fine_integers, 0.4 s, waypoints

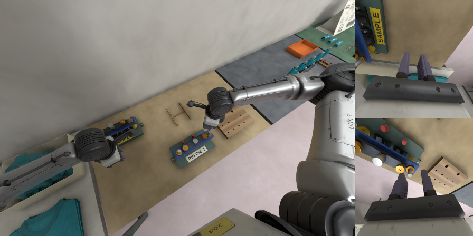R 376 -256 200, 0 0 -100, 76 -65 0, 34. L 401 161 196, 0 0 -100, -99 -11 0, 21. Base. Head -24 62. Camera 218 -26 707, 42 -19 -89, -41 -91 0
37643,-25580,19956,-28506,-13193,50,3362,40062,16052,19570,23418,-20926,-14,2148,0,0,0,-4213,10902

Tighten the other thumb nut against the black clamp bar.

40096,-28106,19576,-28529,-13178,51,3362,40058,16068,19580,23420,-20928,-24,2148,-5,-4,0,-4211,10902
